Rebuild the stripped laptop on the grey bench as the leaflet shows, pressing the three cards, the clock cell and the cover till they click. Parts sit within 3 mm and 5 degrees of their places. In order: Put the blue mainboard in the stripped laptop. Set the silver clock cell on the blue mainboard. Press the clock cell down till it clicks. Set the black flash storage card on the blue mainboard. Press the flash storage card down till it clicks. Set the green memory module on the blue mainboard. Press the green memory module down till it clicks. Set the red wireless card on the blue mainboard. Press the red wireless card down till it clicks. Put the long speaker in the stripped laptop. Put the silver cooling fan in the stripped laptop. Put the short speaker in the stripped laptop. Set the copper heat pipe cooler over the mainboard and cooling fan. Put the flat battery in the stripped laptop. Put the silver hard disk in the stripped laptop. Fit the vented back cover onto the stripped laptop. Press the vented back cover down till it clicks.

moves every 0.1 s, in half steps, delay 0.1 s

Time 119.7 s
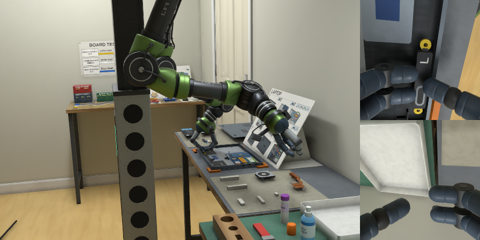C512 R583586532555582484491525596018t500482630i512517631m488517631e469520547 L521625683487599495402486484005t500511629i512490631m488489630e479529654

Lt500504500i500495500m500496500
Lm500497500
hold
Lt500501500
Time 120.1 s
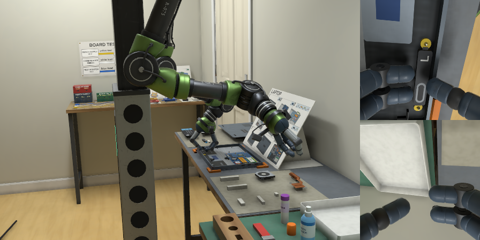C512 R583587532555582484491525596018t500482630i512517631m488517631e469520547 L521625683487599495402486484012t500515629i512486631m488486630e479529654

hold
L498498500
L498496500
hold
L500496500
hold
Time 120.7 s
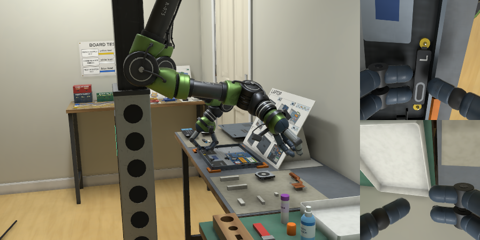C512 R583587532555582484491525596018t500482630i512517631m488517631e469520547 L521624683487599495402486484014t500516629i512485631m488485631e479529654

hold
hold
L498490500503502496500t500504500i500496499m500496500
L498478500504502491500t500513500i500488499m500487500
L496460499503502484500t500520505i500480505m500480505
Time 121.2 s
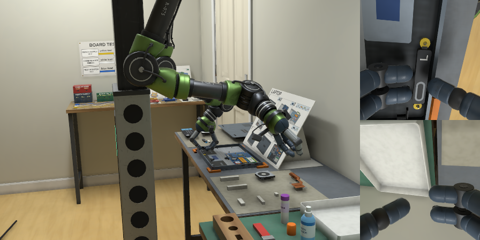C512 R583587532555582484491525596018t500482630i512517631m488517631e469520547 L521624683487599496402487484015t500517630i512484631m488485631e479529654

L499448496502502478500t500518509i500482509m500482509
L511442474495500471500t500512509
L528444446490498464500t500507506i500493506m500492506
L547456419485496459500
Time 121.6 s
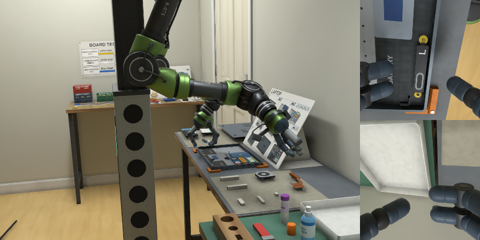C512 R583587532555582484491525596018t500482630i512517631m488517631e469520547 L521617682497600496401497485057t500538638i512464638m488464638e471527649

L559468399484494456500
L567478388484494454500
L570484383482494452500
L570488381482496452500
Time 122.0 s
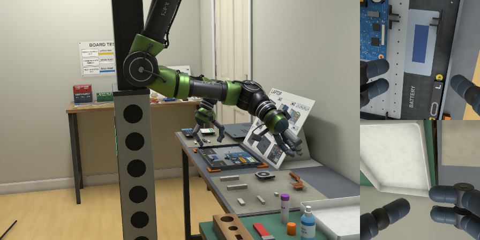C512 R583587532555582484491525596018t500482630i512517631m488517631e469520547 L530611668519598489403517482064t500541640i512460642m488460641e460524649

L568490380482496452500
L570494381485496459500
L571496379487494469500
L575500377495494493500
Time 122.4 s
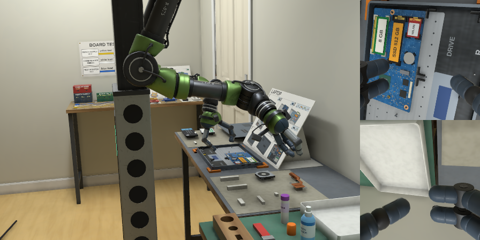C512 R583586532555582484491525596018t500482630i512517631m488517631e469520547 L541609649543589483411539478064t500541640i512460642m488460642e453521660

L578502374503496515500
L582506373510496532500
L582508371515498541500
L583510369516498544500
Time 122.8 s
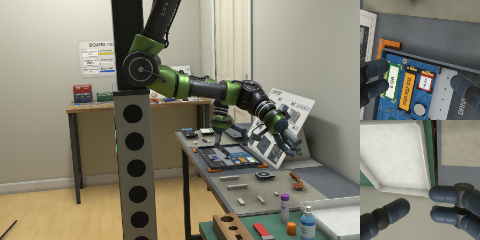C512 R583586532555582484491525596018t500482630i512517631m488517631e469520547 L553610631542589484411538475064t500541640i512460642m488460642e468527671

L582510371516498544500
L579512376516496544500
L574514385515496541500
L554520412512498535500
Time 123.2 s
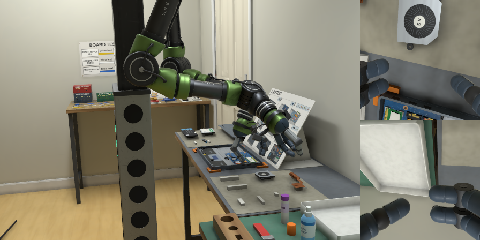C512 R583587532555582484491525596018t500482630i512517631m488517631e469520547 L565612611521598494405519476064t500541640i512460642m488460642e498531659

L535526443509498528500
L515522472
hold
hold
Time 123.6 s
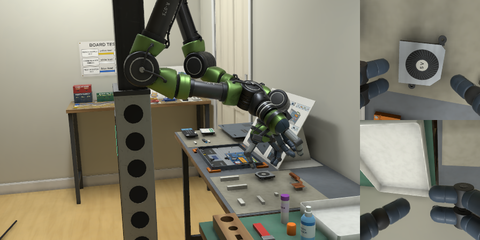C512 R583587532555582485491524597018t500482630i512517631m488517631e469520547 L572616599504600500403504476064t500541640i512460642m488460642e519526646

L498500502
L498500502500500500500
hold
hold
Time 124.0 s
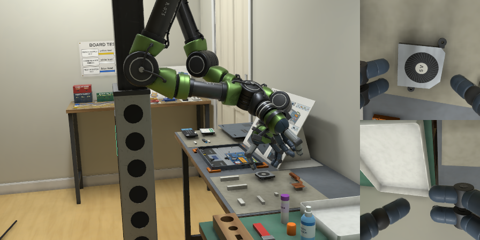C512 R583587532555582484491525597018t500482630i512517631m488517631e469520547 L572617599503600501403503475064t500541640i512460642m488460642e520525645

L500516502
L500530502500500502500
L498542502
L498542502
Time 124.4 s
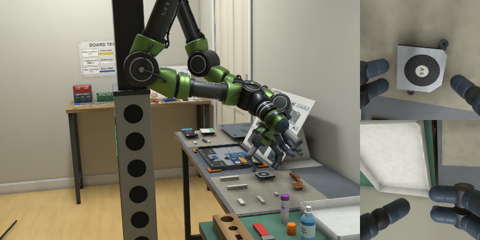C512 R583587532555582485491524597018t500482630i512517631m488517631e469520547 L572619599503600501403503475064t500541640i512460642m488460642e522525644

L498536502
L498528502
hold
hold
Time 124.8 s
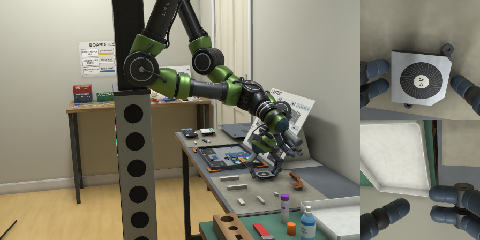C512 R583587532555582485491524597018t500482630i512517631m488517631e469520547 L572625599502600501403502475064t500541640i512460642m488460642e526523642

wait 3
L498500500
Lt500492489i500508489m500508489
Lt500494496i500502499m500503499
Lt500496499i500502500m500502500
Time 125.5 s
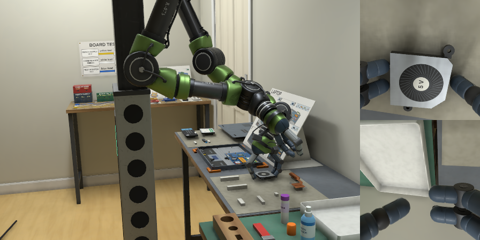C512 R583587532555582485491524597018t500482630i512517631m488517631e469520547 L572626599502600501403502475059t500539638i512463639m488462639e527522641

Lt500496502i500503502m500503502
Lm500506499
Lt500496499i500504498m500505498
hold
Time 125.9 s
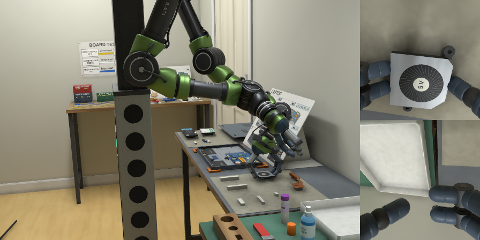C512 R583587532555582485491524597018t500482630i512517631m488517631e469520547 L572626599502600501403502475055t500536637i512464639m488464639e527522641

hold
hold
Lt500495499
L498498502
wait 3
L498492502
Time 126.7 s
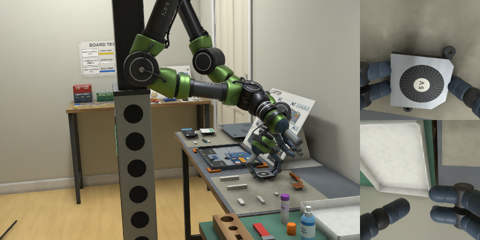C512 R583587532555582485491524597018t500482630i512517631m488517631e469520547 L572626599502600501403502475054t500536637i512465638m488465638e526522641

L498482502
L498462502
L497446508500502500500
L492434531
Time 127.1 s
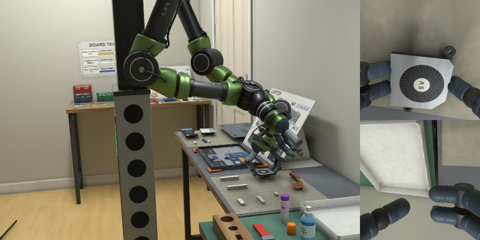C512 R583587532555582485491524597018t500482630i512517631m488517631e469520547 L572623599502600501403502475054t500536637i512465638m488465638e525523642

L485436562500504500500
L476452599
L471472627
L466490642502504500500
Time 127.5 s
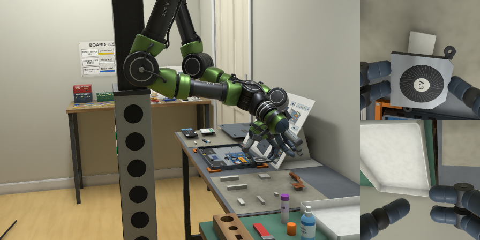C512 R583587532555582485491524597018t500482630i512517631m488517631e469520547 L570614609502600500403502477054t500536637i512465638m488465638e516527649

L465496648
L465500650501504496500
L465500650501502494500
L464500652502502490500
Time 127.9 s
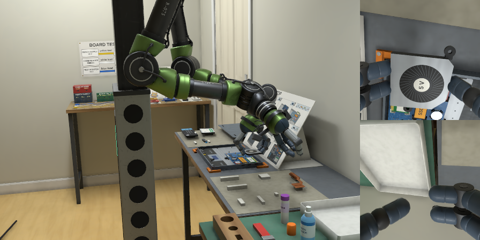C512 R583587532555582485491524597018t500482630i512517631m488517631e469520547 L566613632503600500402503479054t500536637i512465638m488465638e504530658

L464500652504502489500
L465500650504502489500
L465500650506504491500
L465500650507504493500
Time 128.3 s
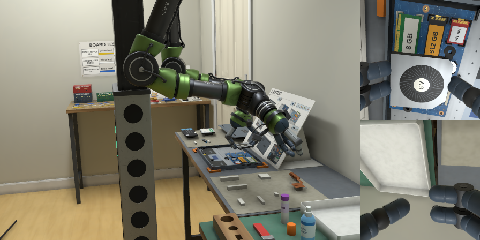C512 R583587532555582485491525597018t500482630i512517631m488517631e469520547 L561613655508600500402508480054t500536637i512465638m488465638e492531662

L467502650507506497500
L468510645506506503500
L471518635504506511500
L480532600501504514500
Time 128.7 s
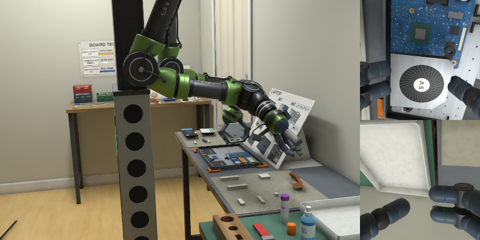C512 R583587532555582485491525597018t500482630i512517631m488517631e469520547 L556613678510600501402510483054t500536637i512465638m488465638e488530660

L487540563499502516500
L495534530
hold
hold
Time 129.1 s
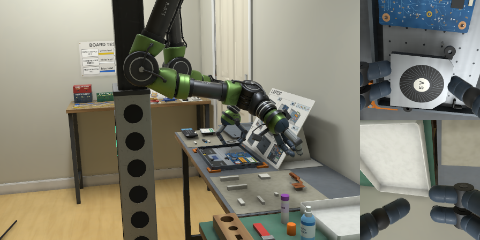C512 R583587532555582484491525596018t500482630i512517631m488517631e469520547 L554619688503600500401503484054t500536637i512465638m488465638e495531662

L498502500
hold
hold
hold
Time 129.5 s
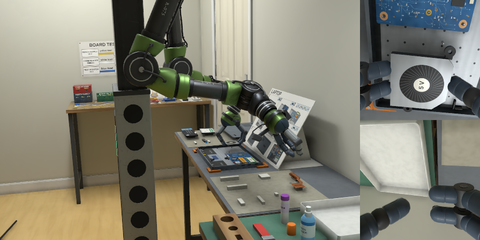C512 R583587532555582484491525596018t500482630i512517631m488517631e469520547 L554619688502600501401502484054t500536637i512465638m488465638e496531662

hold
L500500500
hold
L500500500
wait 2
L500514498500498502500
L501528496
L503534496
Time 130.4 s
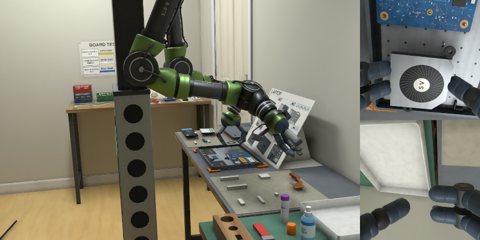C512 R583587532555582484491525596018t500482630i512517631m488517631e469520547 L554620688502600501401502484054t500536637i512465638m488465638e496531663

L500530498502498500500
L500520500
L498510500
Li500502500m500504498
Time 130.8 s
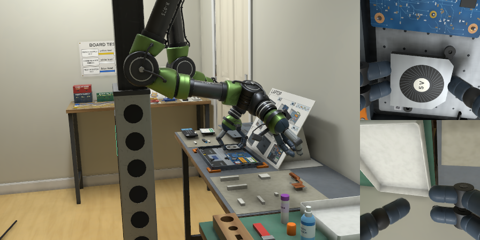C512 R583587532555582484491525596018t500482630i512517631m488517631e469520547 L555625688501600501402501483054t500536637i512465638m488465638e499530664

hold
hold
Lt500497499i500502500m500504499
Lt500499500i500501500m500501500
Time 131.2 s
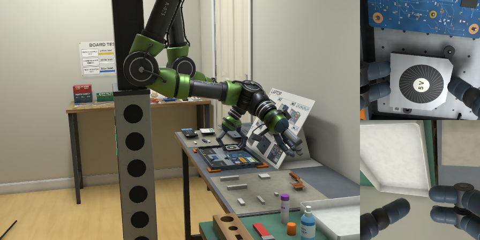C512 R583587532555582484491525596018t500482630i512517631m488517631e469520547 L554625688501600502402501482054t500536636i512464638m488464637e499530664

Lt500501501i500499501m500499501
Lt500502504i500498503m500498504
Lt500503505i500497505m500498505
Li500498504
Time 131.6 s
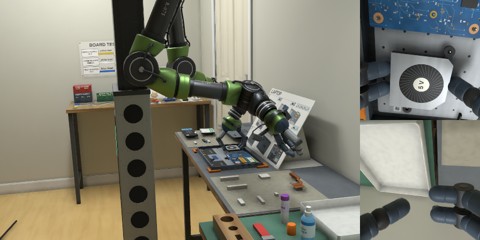C512 R583587532555582484491525596018t500482630i512517631m488517631e469520547 L555625688501600502402501482056t500536637i512463639m488463639e499530664

hold
Lt500503502i500497501
Lt500504502i500496501
Li500496502
L498506500t500505502
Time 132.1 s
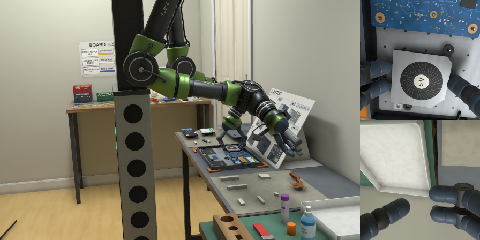C512 R583587532555582485491525597018t500482630i512517631m488517631e469520547 L555624688501600501402501482057t500537641i512463642m488461642e499530664

Lt500505502i500496502
L496504499
Lt500505501
Li500496500
hold
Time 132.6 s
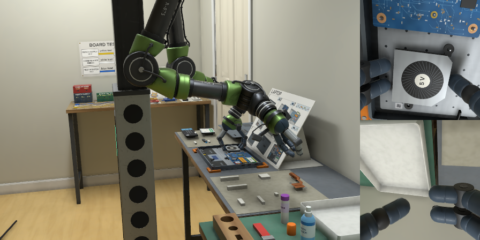C512 R583587532555582485491525597018t500482630i512517631m488517631e469520547 L555624688501600501402501482060t500539642i512461644m488461642e499531664

hold
L496486499t500496489i500506489m500506489
L496466501503500496500t500491488i500511487m500510488
L492438509510500490500t500490490i500511490m500509491
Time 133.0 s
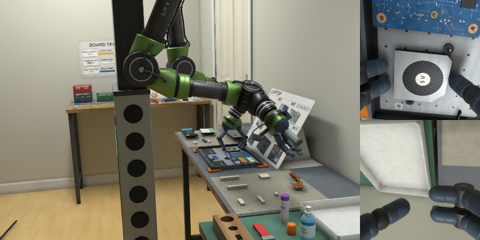C512 R583587532555582484491525596018t500482630i512517631m488517631e469520547 L555624688501600501402501482060t500539640i512461641m488464640e499531664

L484426521520498481500t500490496i500511496m500509497
L462434552529498475500t500491498i500510499m500511499
L444452585536496470500t500494499i500506499m500506499
L429470611539496466500t500494499i500506499m500506499
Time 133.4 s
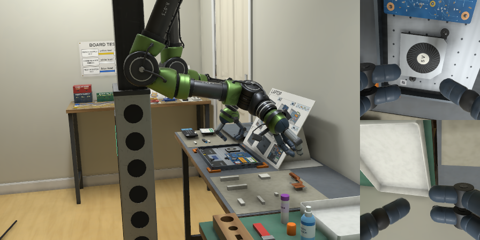C512 R583587532555582484491525596018t500482630i512517631m488517631e469520547 L553614691508599509402510482034t500526630i512475631m488476631e489531660

L423482624538496468500t500499500i500501500m500501500
L424490628524496480500t500498499i500502499m500502499
L426496631507496497500t500497500i500503500m500502500
L429504634488498512500t500498500i500501500m500501500
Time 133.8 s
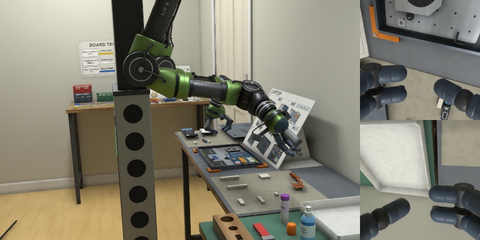C512 R583586532555582485491525596018t500482630i512517631m488517631e469520547 L543610710524593527406529484025t500522629i512479631m488480630e478529651

L431512634473498524500t500497498i500503499m500502499
L434520626464496528500t500499500i500501500m500501500
L441528615462496530500t500498499i500502499m500502499
L454538583467496527500t500500501i500500501m500500501
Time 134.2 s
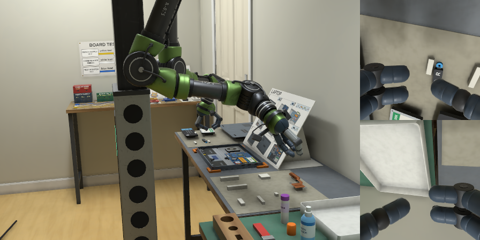C512 R583587532555582485491524597018t500482630i512517631m488517631e469520547 L532612730516597517404520480020t500519628i512482630m488482630e491530657

L472542552474498522500
L486534524483498515500
hold
hold
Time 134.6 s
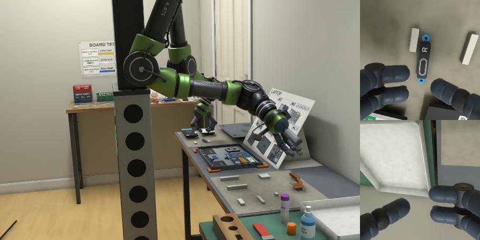C512 R583586533555582484491525596018t500482630i512517631m488517631e469520547 L526618740504600502403504477020t500519629i512482631m488482631e501530674

hold
hold
hold
L500514498
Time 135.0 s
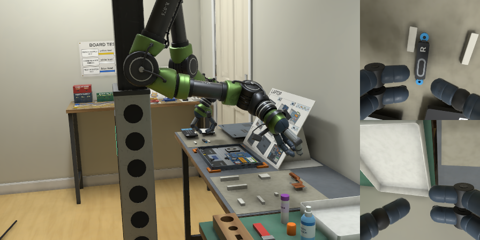C512 R583587532555582484491525596018t500482630i512517631m488517631e469520547 L526619741502600500403502476020t500519629i512482631m488482631e502529676

L500530498502502500500
L500540498
L498542498
L498534500
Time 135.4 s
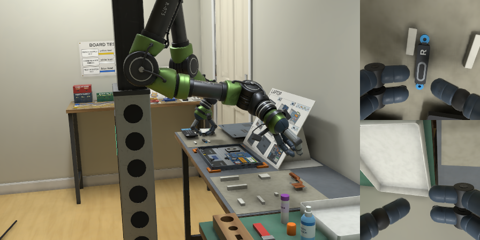C512 R583586532555582484491525596018t500482630i512517631m488517631e469520547 L526623741502600501403502477020t500519629i512482631m488482631e503529677

L498528498
hold
hold
hold
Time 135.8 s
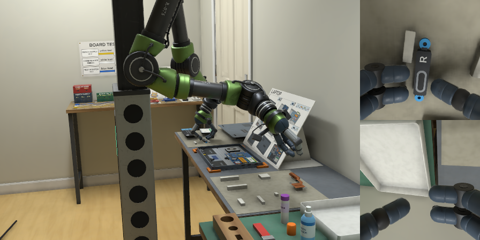C512 R583586532555582484491525596018t500482630i512517631m488517631e469520547 L526628741502600501403502477020t500519629i512482631m488482631e504528680

hold
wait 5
Lt500496501i500505500m500505500
hold
Lt500495500i500505500m500505500
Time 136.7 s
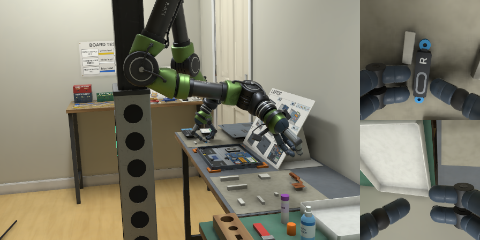C512 R583586532555582484491525596018t500482630i512517631m488517631e469520547 L526628741502600501403502477016t500517630i512484631m488484631e504528680

Lt500495500i500505500m500505500
Lt500495500i500505500m500505500
Lt500495500i500505500m500505500
Lt500499499i500501499m500501499
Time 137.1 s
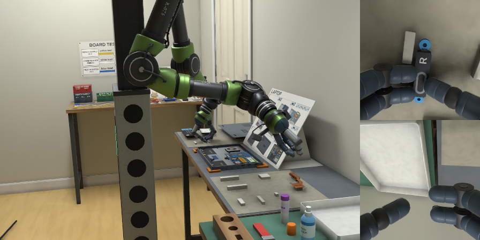C512 R583586532555582484491525596018t500482630i512517631m488517631e469520547 L526628741502600501403502477006t500512630i512489631m488489631e504528680

Lt500497498i500502498m500502498
Lt500497498
Lt500497498i500503498m500503498
L498500498
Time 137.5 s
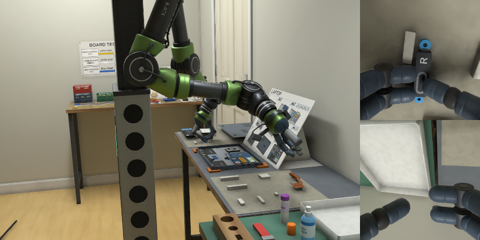C512 R583587532555582484491525596018t500482630i512517631m488517631e469520547 L526628741502600501403502477005t500511629i512489631m488489631e504528680

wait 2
L498492498
L498482498
L498464500
L498446498
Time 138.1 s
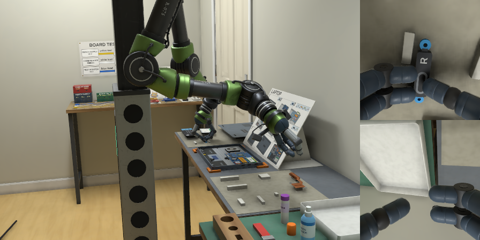C512 R583586532555582484491525596018t500482630i512517631m488517631e469520547 L526627740502600501403502477005t500511629i512489631m488489631e504529679

L500428480
L500420455500502500500
L501436417
L503460385500504500500
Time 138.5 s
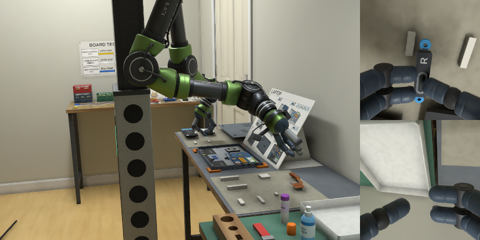C512 R583586533555582484491525596018t500482630i512517631m488517631e469520547 L526618738502600501403502477005t500511629i512489631m488489631e501530673

L503484362
L502494352
L501498350498504500500
L501500348
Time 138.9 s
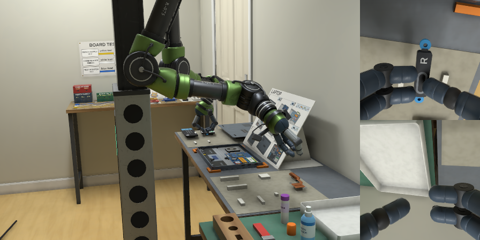C512 R583587532555582484491525596018t500482630i512517631m488517631e469520547 L527613719502600502402502479005t500511629i512489631m488489631e491531658

L501500348
L501502348498502498500
L501502350501504496500
L501502350501504494500
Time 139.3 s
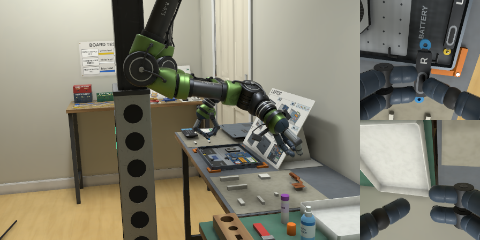C512 R583587532555582484491525596018t500482630i512517631m488517631e469520547 L527613696502600502402502481005t500511629i512489631m488489631e478529650

L501500350
L501500350496502497500
L501500348496502501500
L503502350495502503500
